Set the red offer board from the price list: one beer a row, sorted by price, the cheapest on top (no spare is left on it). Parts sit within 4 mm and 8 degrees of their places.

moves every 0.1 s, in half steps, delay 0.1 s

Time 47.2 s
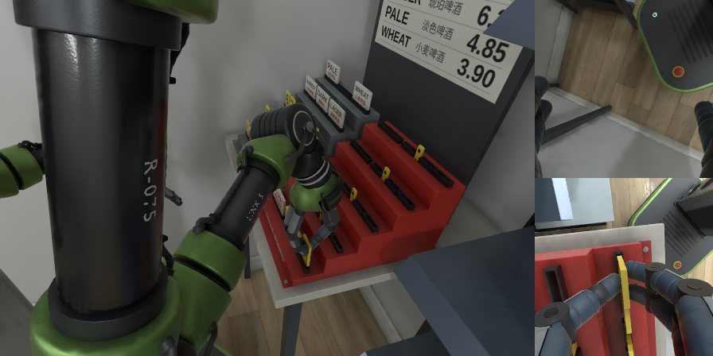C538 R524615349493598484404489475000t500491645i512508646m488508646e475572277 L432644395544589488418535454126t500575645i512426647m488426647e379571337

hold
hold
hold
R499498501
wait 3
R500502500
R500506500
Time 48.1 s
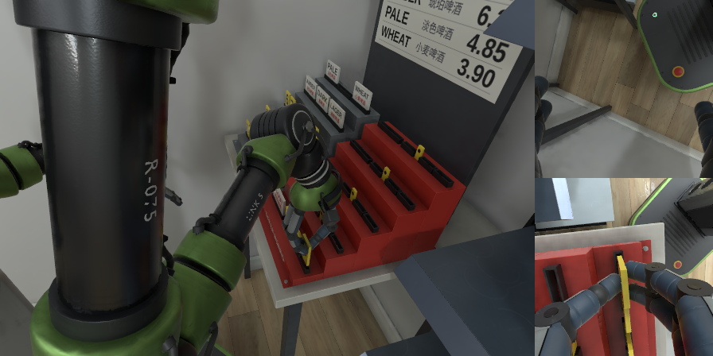C538 R524615349493598484404489475000t500491645i512508646m488508646e475572277 L432644395544589488418535454126t500575645i512426647m488426647e379571337

R500510500500498500500
R500512500
R500514500
R500514500501498499500
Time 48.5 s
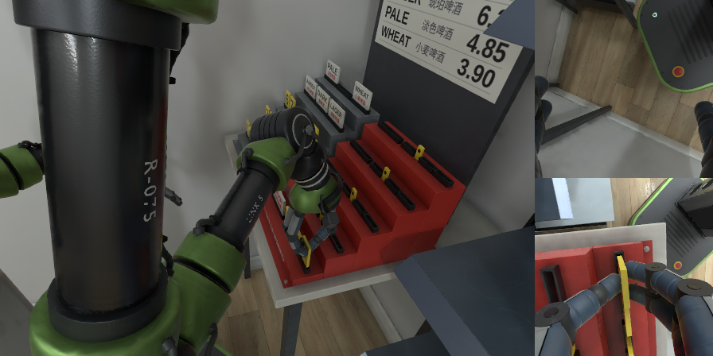C538 R524617349493598484404489474000t500491645i512508646m488508646e475572276 L432644395544589488418535454126t500575645i512426647m488426647e379571337

R500514500
R500514500
R500514500
hold
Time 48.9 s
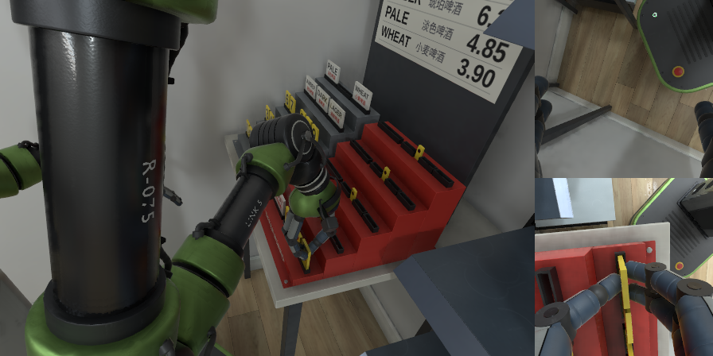C538 R524619349494599484404490473000t500491645i512508646m488508646e475571276 L432644395544589488418535454126t500575645i512426647m488426647e379571337

R501506499
hold
hold
hold
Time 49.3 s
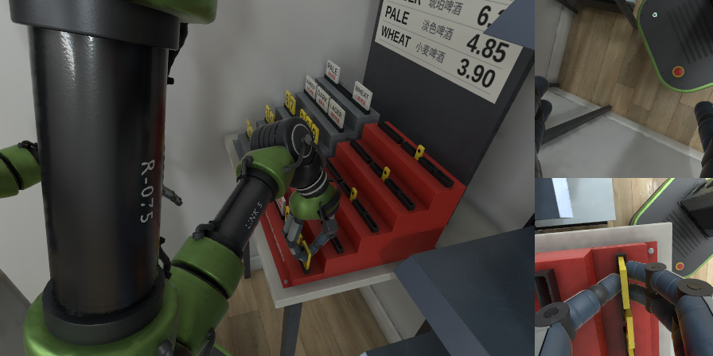C538 R524620349494599484404490473000t500491645i512508646m488508646e475571276 L432644395544589488418535454126t500575645i512426647m488426647e379571337

Rt500508497i500494498m500493497
Rt500501500i500499500m500499500
Rt500499500i500501500m500501500
Rt500498500i500502500m500503500
Rt500497499i500504499m500504499
Rm500503500
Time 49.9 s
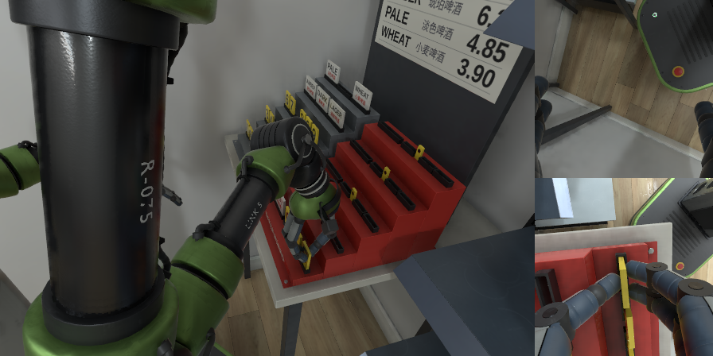C538 R524620349494599484404490473003t500489645i512510646m488510647e475571276 L432644395544589488418535454126t500575645i512426647m488426647e379571337

Rt500498500i500502500m500503500
R499500499t500498501
R497492500t500496501i500503501m500504500
R499472501m500503500
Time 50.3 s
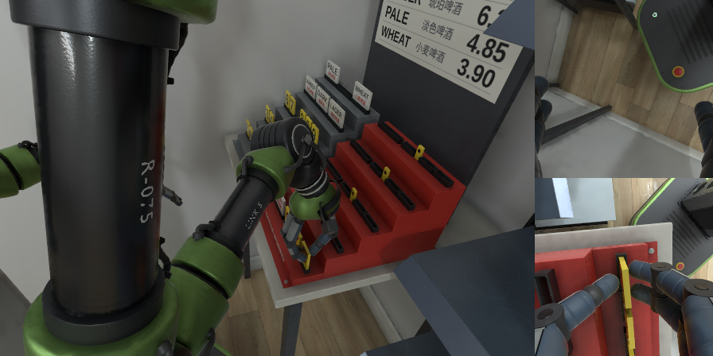C538 R524620349494599484404490473009t500486645i512513646m488513646e475571275 L432644395544589488418535454126t500575645i512426647m488426647e379571337

R501448511501500501500
R504424531
R507414561504500501500
R510424593504500501500i500501500
